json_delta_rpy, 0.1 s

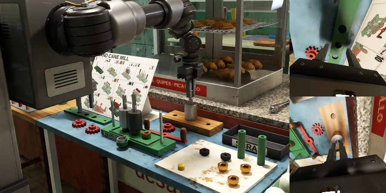R 664 -123 140, 0 0 -100, 100 -4 0, 11. L 473 330 47, 0 0 -100, 100 0 0, 57. Base. Camera -442 -908 557, 69 65 -30, 67 -74 -5

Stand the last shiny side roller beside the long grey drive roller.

{"right": {"position": {"x": 0.2, "y": 0.0, "z": 7.5}, "grip": 0.00}}
